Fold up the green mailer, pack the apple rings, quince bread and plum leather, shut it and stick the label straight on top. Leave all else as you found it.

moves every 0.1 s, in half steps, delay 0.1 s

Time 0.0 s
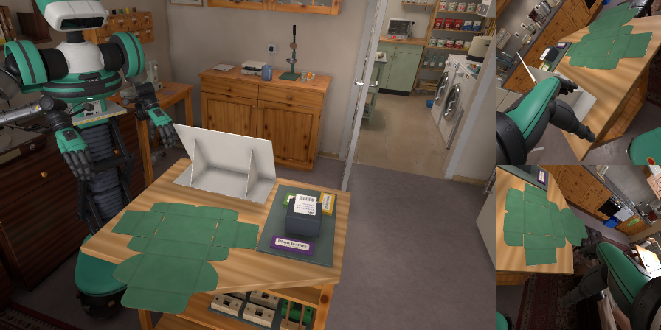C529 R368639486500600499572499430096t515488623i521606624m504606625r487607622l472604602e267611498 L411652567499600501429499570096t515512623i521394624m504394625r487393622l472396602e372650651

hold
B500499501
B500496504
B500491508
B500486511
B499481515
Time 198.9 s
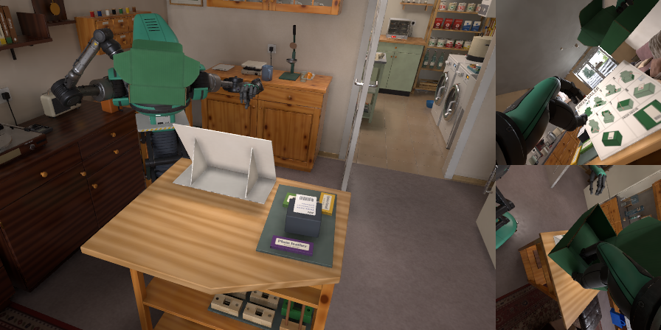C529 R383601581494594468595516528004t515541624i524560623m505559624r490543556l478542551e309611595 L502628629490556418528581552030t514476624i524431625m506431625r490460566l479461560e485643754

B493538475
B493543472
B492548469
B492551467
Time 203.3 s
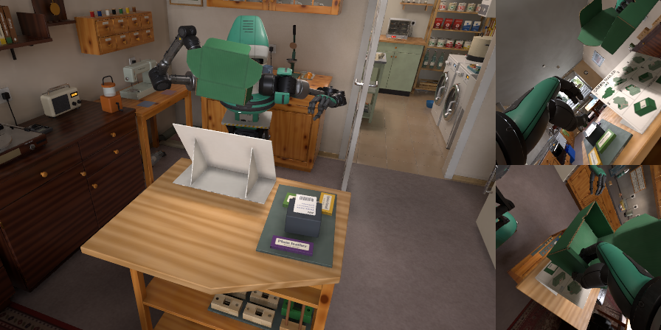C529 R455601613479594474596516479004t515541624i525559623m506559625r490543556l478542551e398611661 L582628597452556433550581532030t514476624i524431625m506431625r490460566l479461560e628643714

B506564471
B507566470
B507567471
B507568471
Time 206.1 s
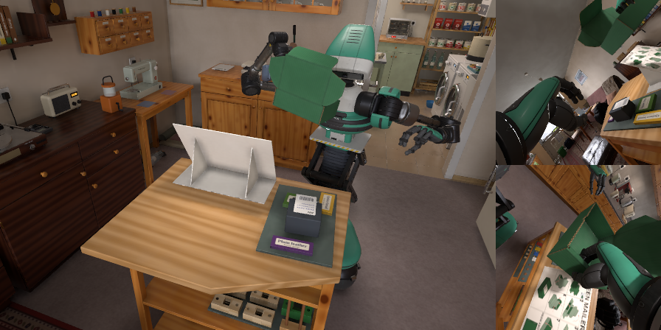C529 R540601586470594485580516442004t515541624i523560623m506559625r490543556l478542551e506611654 L650629521429556457558581510030t514476624i524431625m506431625r490460566l479461560e739643612

B500513489
B500518485
B500523480
B501528476
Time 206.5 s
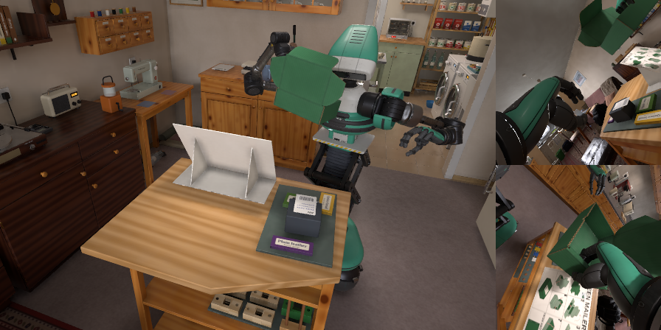C529 R542601586470594486578516440004t515541624i523560623m506559625r490543556l478542551e510611655 L650628518428556460558581508030t514476624i524431625m506431625r490460566l479461560e741643606

B501532472
B501536469
B501541465
B502545461
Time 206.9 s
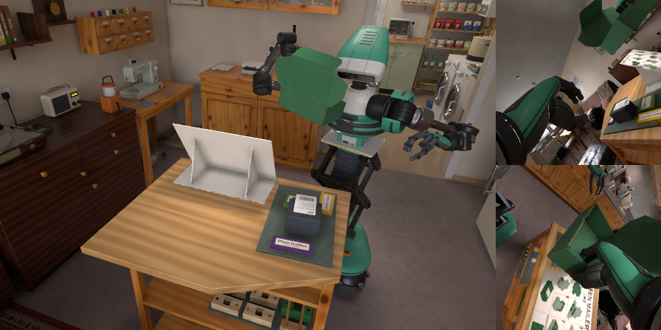C529 R549601586469594489572516432004t515541624i523560623m506559625r490543556l478542551e524611657 L650628507424556467559581502030t514476624i524431625m506431625r490460566l479461560e750643585

B502549458
B502552455
B502555453
B503557451
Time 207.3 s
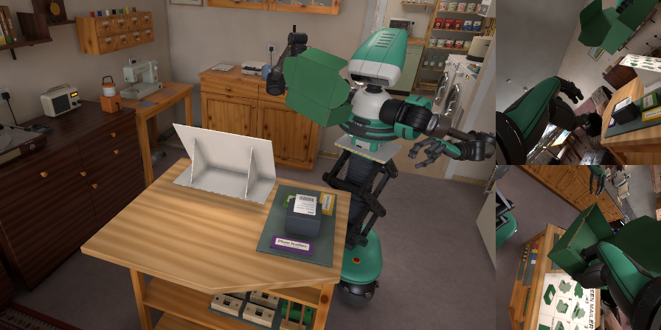C529 R557601584468594492564516425004t515541624i523560623m506559625r490543556l478542551e537611657 L648628495421556475559581496030t514476624i524431625m506431625r490460566l479461560e755643565

B503560449
B503561447
B503562446
B503563446
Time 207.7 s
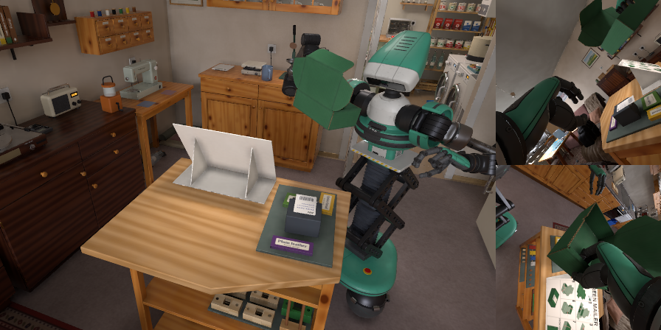C529 R567601580467594497552516416004t515541624i523560623m506559625r490543556l478542551e558611656 L644629479418556487557581487030t514476624i524431625m506431625r490460566l479461560e760643533

B503564445
B503564445
B503564445
B503563446
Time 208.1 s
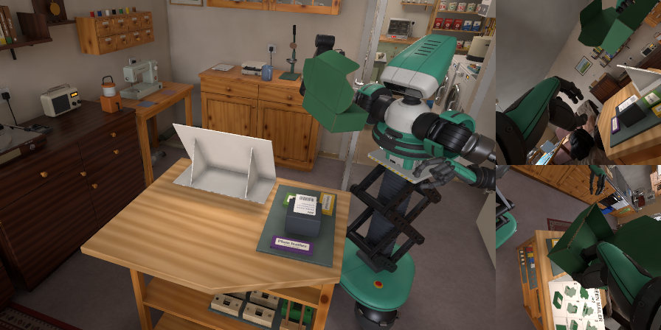C529 R578601574467594503537516408004t515541624i523560623m506559625r490543556l478542551e585611650 L636628461417556502554581477030t514476624i524431625m506431625r490460566l479461560e759643489

B503561448
B503559449
B503557451
B503554453
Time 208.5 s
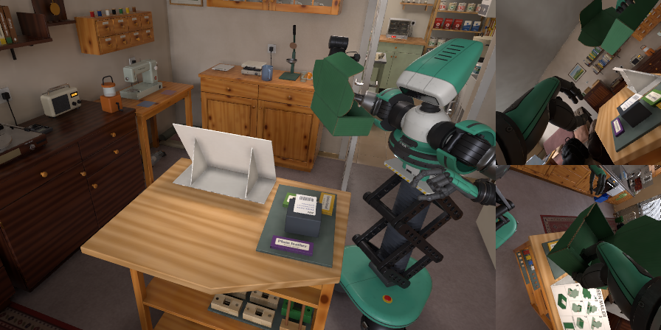C529 R585601568468594507525516404004t515541624i523560623m506559625r490543556l478542551e600611643 L628629448418556513551581470030t514476624i524431625m506431625r490460566l479461560e755643465

B502551456
B501548458
B501545462
B501541465
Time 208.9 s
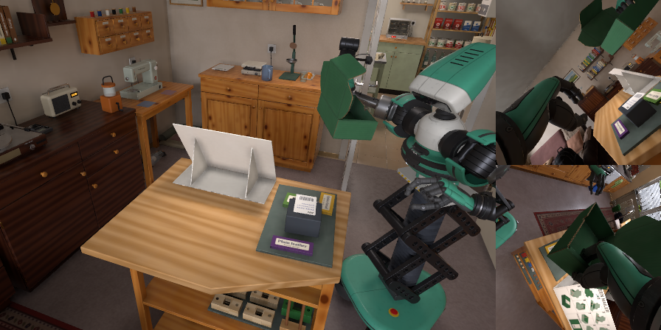C529 R591601562469594511513516402004t515541624i523560623m506559625r490543556l478542551e616611635 L619629438420556523547581464030t514476624i524431625m506431625r490460566l479461560e746643437

B501537469
B501532472
B501527477
B501522481
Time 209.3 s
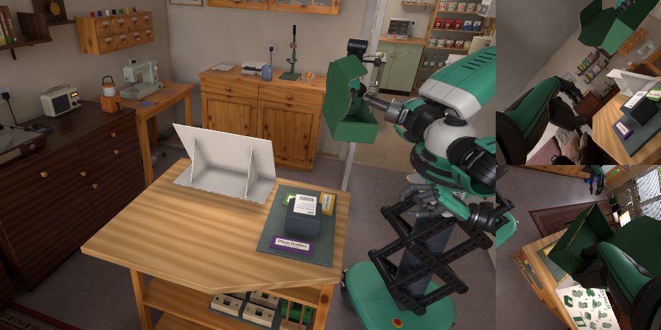C529 R595601556470594514503516401004t515541624i523560623m506559625r490543556l478542551e628611625 L611629430423556530543581460030t514476624i524431625m506431625r490460566l479461560e737643415

B500517485
B500512489
B500507494
B500504498
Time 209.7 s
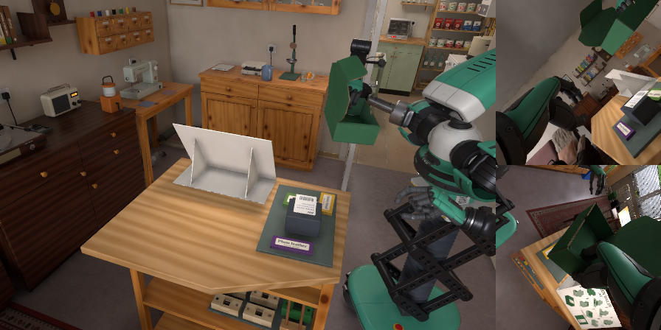C529 R597601555470594515500516401004t515541624i523560623m506559625r490543556l478542551e631611622 L609629428424556533542581459030t514476624i524431625m506431625r490460566l479461560e733643409

B500505497
B501510494
B502517489
B502524486
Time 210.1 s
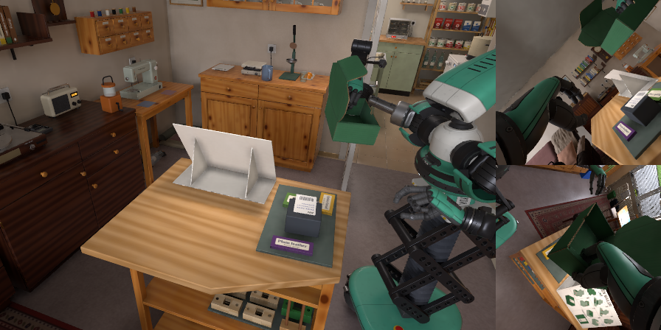C529 R597601554471594515498516401004t515541624i523560623m506559625r490543556l478542551e633611620 L607628427424556534541581458030t514476624i524431625m506431625r490460566l479461560e731643404

B502530482
B503535479
B504540475
B504545472
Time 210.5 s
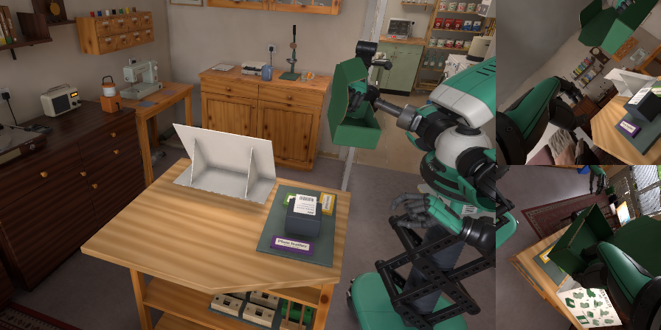C529 R598601547472594517493516401004t515541624i523560623m506559625r490543556l478542551e637611613 L602628419426556538539581456030t514476624i524431625m506431625r490460566l479461560e726643394

B505550469
B506554467
B506557465
B506560463
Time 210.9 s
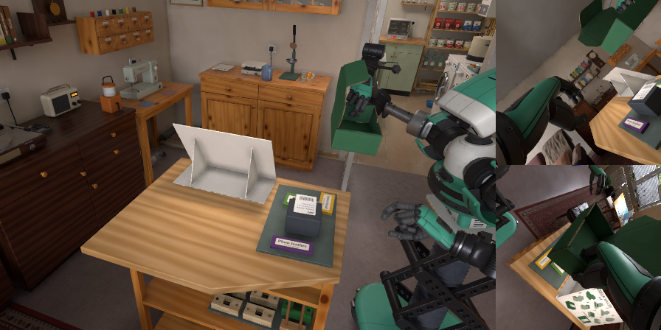C529 R599601535473594520485516402004t515541624i523560623m506559625r490543556l478542551e643611598 L591628408430556544535581453030t514476624i524431625m506431625r490460566l479461560e713643372

B506563461
B507564460
B507565459
B507566459
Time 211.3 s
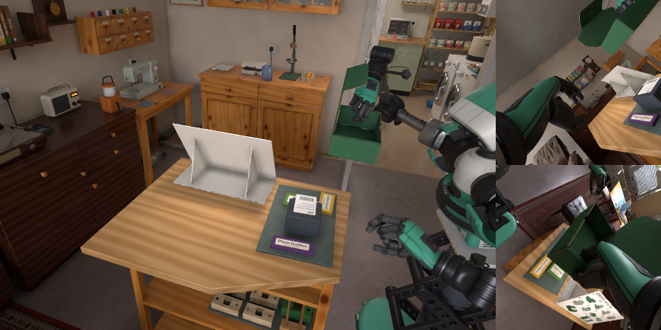C529 R600601521475594523474516405004t515541624i523560623m506559625r490543556l478542551e650611579 L577628395435556552529581449030t514476624i524431625m506431625r490460566l479461560e695643347

B507566460
B507565460
B507563461
B506562463
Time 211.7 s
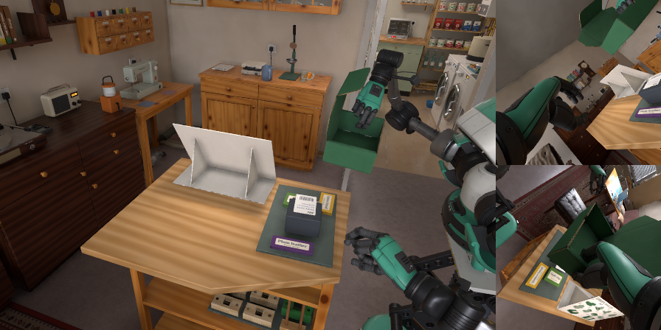C529 R599600507478594525463516409004t515541624i523560623m506559625r490543556l478542551e655611558 L562628385442556559523581446030t514476624i524431625m506431625r490460566l479461560e672643322

B505560465
B505556466
B506553468
B505548471
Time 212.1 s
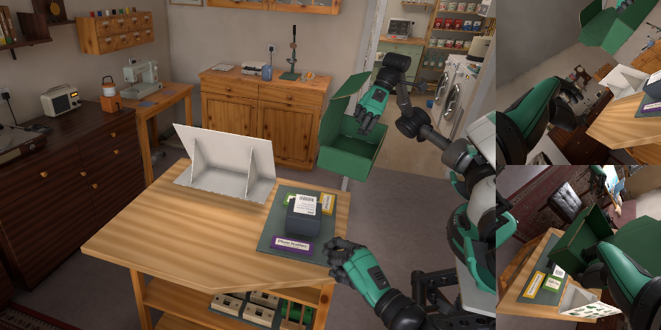C529 R595600492481594528454516413004t515541624i523560623m506559625r490543556l478542551e654610537 L546628374448556565518581444030t514476624i524431625m506431625r490460566l479461560e649643302

B504541473
B503535477
B503531480
B502526484
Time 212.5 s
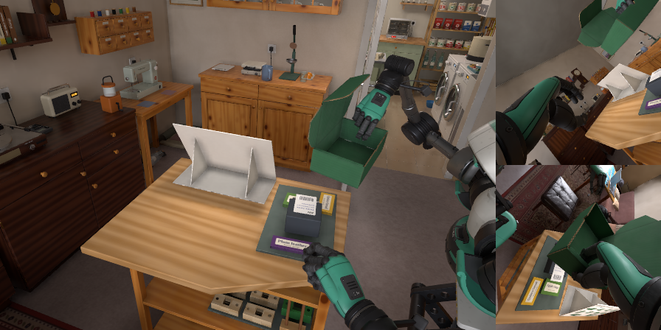C529 R593600485483594529448516416004t515541624i523560623m506559625r490543556l478542551e654610522 L536628371453556568513581443030t514476624i524431625m506431625r490460566l479461560e630643289

B502520488
B501513492
B501507495
B501505497
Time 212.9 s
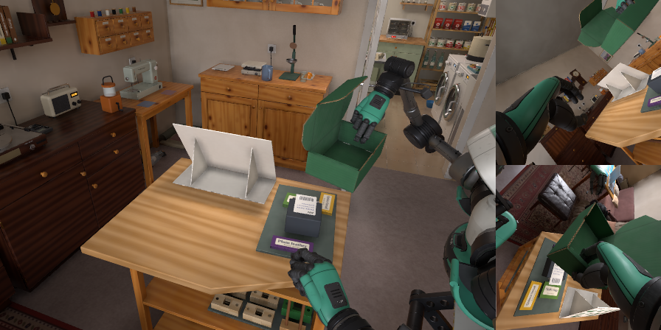C529 R590600480484594529445516418004t515541624i523560623m506559625r490543556l478542551e653610516 L530628368455556570512581442030t514476624i524431625m506431625r490460566l479461560e621643283

B503512494
B505525489
B508538483
B510547480
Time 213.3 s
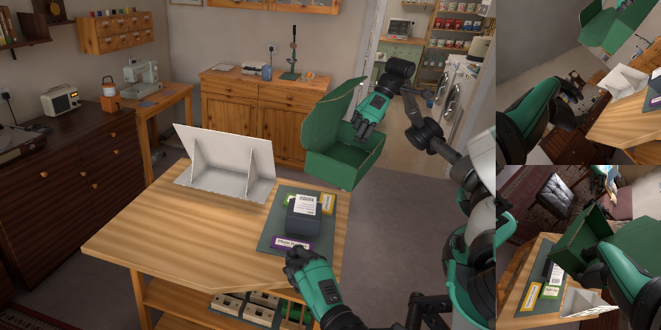C529 R589601478484594529443515419004t515541624i523560623m506559625r490543556l478542551e652610512 L526627368456556570510581442030t514476624i524431625m506431625r490460566l479461560e615643280

B512555476
B514560473
B515562471
B514561472
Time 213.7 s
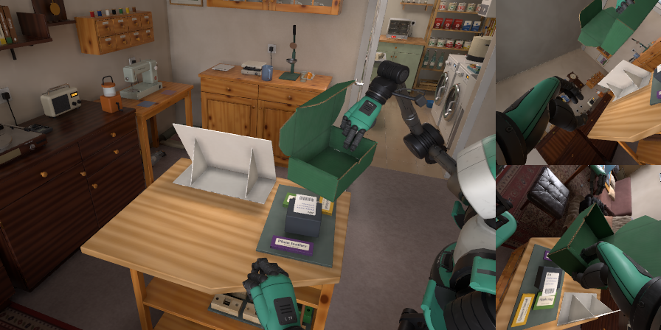C529 R578600465487594531437516424004t515541624i523560623m506559625r490543556l478542551e644610496 L507628359462556573506581441030t514476624i524431625m506431625r490460566l479461560e592643267

B514558473
B515553476
B511544480
B506532486
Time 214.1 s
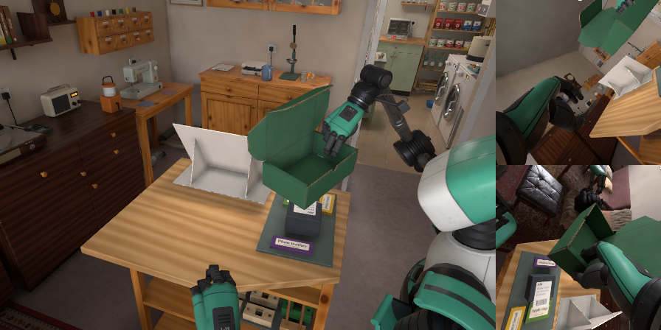C529 R563601456490595531432516428004t515541624i523560623m506559625r490543556l478542551e636610480 L485629356468557576503581441030t514476624i524431625m506431625r490460566l479461560e568644256

B501522492
hold
hold
hold
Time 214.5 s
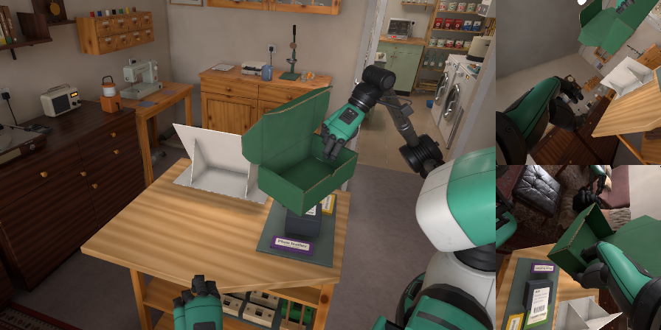C529 R562600449490594532431517430004t515541624i523560623m506559625r490543556l478542551e635611474 L482628351469556577501581442030t514476624i524431625m506431625r490460566l479461560e558643251

hold
Rt503526488
hold
hold
